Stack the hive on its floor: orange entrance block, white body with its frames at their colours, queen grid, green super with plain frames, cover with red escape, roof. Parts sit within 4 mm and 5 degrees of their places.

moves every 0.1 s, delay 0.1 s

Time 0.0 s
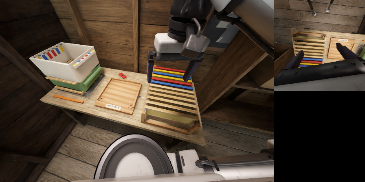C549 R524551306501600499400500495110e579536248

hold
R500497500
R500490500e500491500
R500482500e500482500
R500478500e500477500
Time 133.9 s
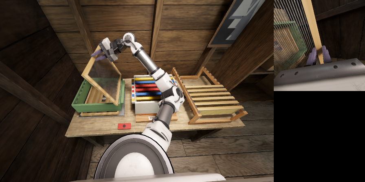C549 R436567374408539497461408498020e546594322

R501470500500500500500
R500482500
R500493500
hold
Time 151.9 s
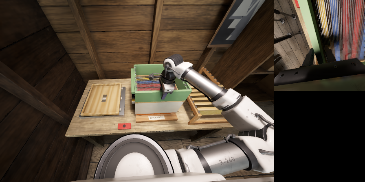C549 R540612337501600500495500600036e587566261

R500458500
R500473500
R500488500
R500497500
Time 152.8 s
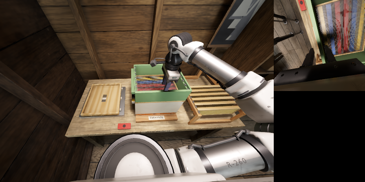C549 R539594338501600500496500600036e584552261

B499482500
B498476500
B498470500
B498465500
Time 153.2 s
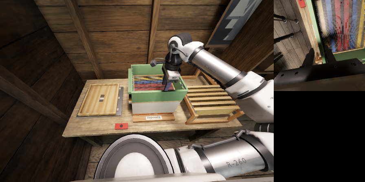C549 R540594338501600500496500600036e585552261

B498462500
B498460500
B497458499
B497457499
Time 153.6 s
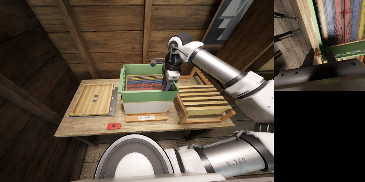C549 R539594338501600500496500600036e584552261

B497457500
B498458500
B498460500
B498463500
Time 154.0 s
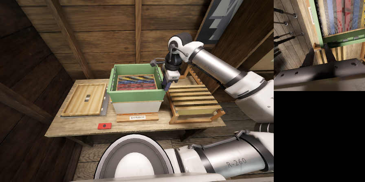C549 R539594338501600500496500600036e584553261

B498467500
B498472500
B498478500
B499484500
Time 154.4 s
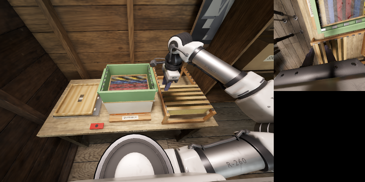C549 R539594338501600500496500600036e584553261

B500490500
hold
hold
hold
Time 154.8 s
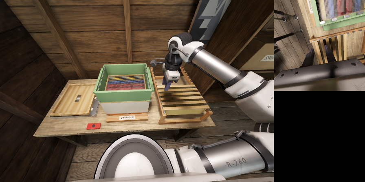C549 R539594338501600500496500600036e584553261

hold
hold
R506509498
R511520495500500500497
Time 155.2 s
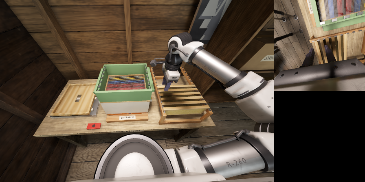C549 R539594338501600500496500600036e584553261

R518531493
R522537491
R525541490
R525542490
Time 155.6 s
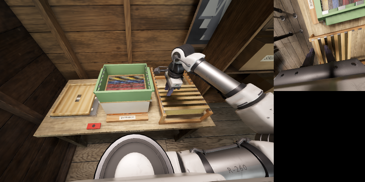C549 R546605335501600500495500600033e587560255

R524541490
R523539491
R519531492
R514522494
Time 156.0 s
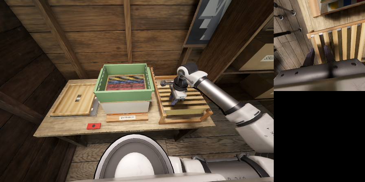C549 R556623330501600500495500600033e588569246

R507512497
hold
hold
hold
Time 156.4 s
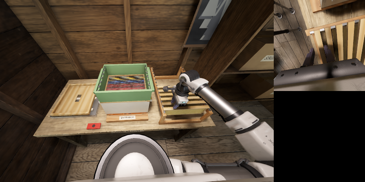C549 R560629329501600500495500600033e589573243

hold
hold
hold
R499500500
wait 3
R512501501
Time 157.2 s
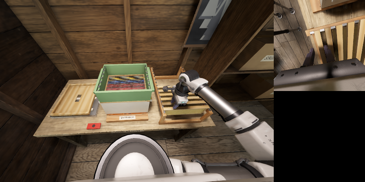C549 R560629329501600500495501600033e589573243

R525503501
R538505502
R545507503
R546510503
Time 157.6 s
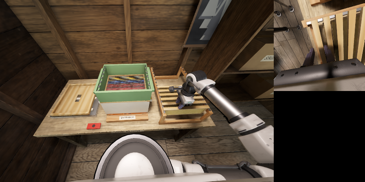C549 R571630329501600499495501600033e588573241

R540514503
R528521502
R517526502
R508526501500499499500
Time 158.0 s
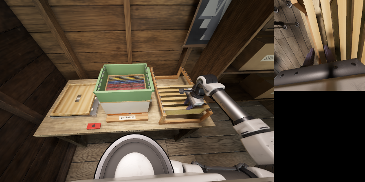C549 R586637330501600499495501600033e588576240

R503522501
R500513500
hold
hold
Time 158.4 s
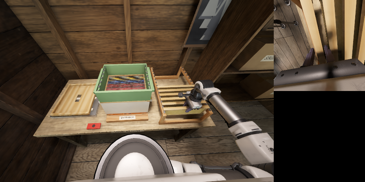C549 R587645330501600499494501600033e588580240

R500500500500500500467
hold
hold
hold
hold
